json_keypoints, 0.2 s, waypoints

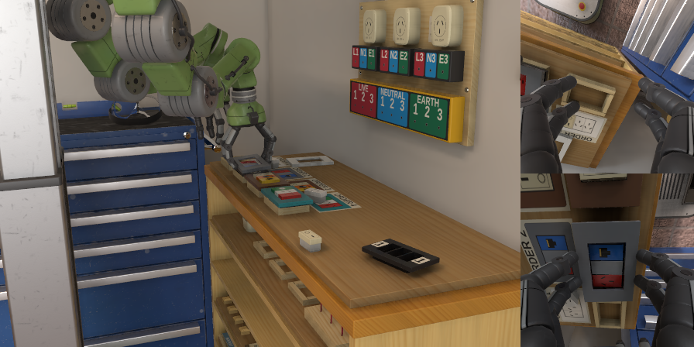R 373 205 62, 7 5 -100, -100 1 -7, 69, tips 18 -42 147, 18 43 147, -18 43 147, -18 -42 147. L 323 364 97, 0 0 -100, -31 95 0, 75, tips 18 45 147, 18 -45 147, -18 -45 147, -18 45 147. Base. Camera -22 -1155 391, 29 92 -25, 95 -30 -2
{"right": {"points": [364.0, 199.5, 181.5, 417.3, 205.0, 65.2, 328.4, 205.9, 58.7], "thumb": [18.3, -42.4, 146.5], "index": [18.4, 42.7, 146.6], "middle": [-18.4, 42.9, 146.5], "ring": [-18.4, -42.3, 146.7]}, "left": {"points": [322.9, 364.2, 217.0, 308.0, 409.0, 97.0, 337.8, 319.0, 97.1], "thumb": [18.5, 45.4, 146.8], "index": [18.4, -45.5, 146.5], "middle": [-18.4, -45.0, 146.7], "ring": [-18.4, 45.3, 146.8]}, "base": [0.0, 0.0, 0.000]}

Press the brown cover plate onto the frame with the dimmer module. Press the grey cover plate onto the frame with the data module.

{"right": {"points": [363.8, 199.5, 177.8, 409.8, 205.1, 61.0, 335.6, 205.8, 55.5], "thumb": [18.3, -32.9, 145.7], "index": [18.4, 28.3, 145.4], "middle": [-18.4, 29.4, 145.5], "ring": [-18.4, -28.5, 145.6]}, "left": {"points": [322.8, 364.1, 216.9, 308.0, 408.8, 96.8, 337.6, 319.2, 96.9], "thumb": [18.5, 45.2, 146.8], "index": [18.4, -45.2, 146.5], "middle": [-18.4, -45.5, 146.6], "ring": [-18.4, 45.0, 146.8]}, "base": [0.1, 0.0, 0.000]}
